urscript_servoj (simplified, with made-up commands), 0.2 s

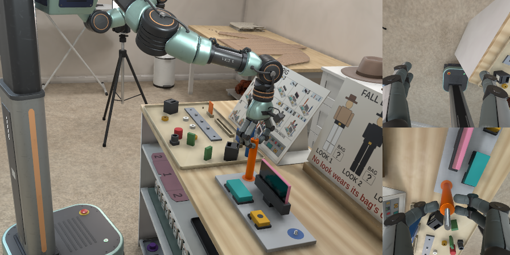R joints 1 62 59 65 -78 152, 363 -688 130, 0 0 -100, -100 -1 0, 25, tips 0 -21 129, 12 20 131, -12 21 131. L joints 33 -8 83 -7 -115 91, 567 183 218, 0 0 -100, 0 -100 0, 126, tips 0 75 145, 12 -74 147, -12 -74 147. Torso joints 846. Base. Camera -452 -1385 643, 57 71 -41, 80 -60 8
right: servoj([0.0219, 1.0886, 1.0370, 1.1364, -1.3531, 2.6533])
right: rq_move(204)
right: set_thumb([0.000, -0.021, 0.129])
right: set_index([0.012, 0.020, 0.131])
right: set_middle([-0.012, 0.021, 0.131])
left: servoj([0.5681, -0.1360, 1.4488, -0.1250, -2.0115, 1.5908])
left: rq_move(0)
left: set_thumb([0.000, 0.075, 0.145])
left: set_index([0.012, -0.074, 0.147])
left: set_middle([-0.012, -0.074, 0.147])
set_torso([0.846])
set_base([0.000, 0.000, 0.0000])

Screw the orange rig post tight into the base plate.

right: servoj([0.0127, 1.0927, 1.0464, 1.1415, -1.3515, 2.1893])
right: rq_move(203)
right: set_thumb([0.000, -0.022, 0.129])
right: set_index([0.012, 0.021, 0.130])
right: set_middle([-0.012, 0.022, 0.131])
set_base([0.000, 0.000, 0.0006])
